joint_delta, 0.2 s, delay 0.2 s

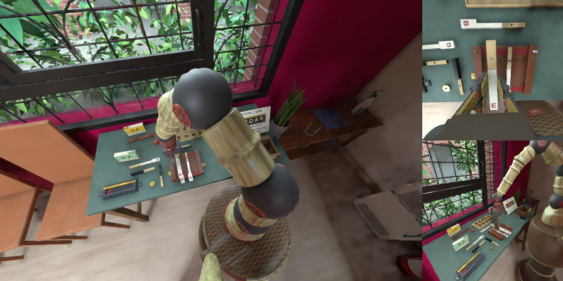R joints -19 6 39 105 0 32 31, 460 147 100, -2 -1 -100, -21 -98 1, 21. Torso joints 247. Base. Camera 38 160 905, 47 -26 -84, -48 -88 0

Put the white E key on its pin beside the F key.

R471513507494519485531490 B500500500
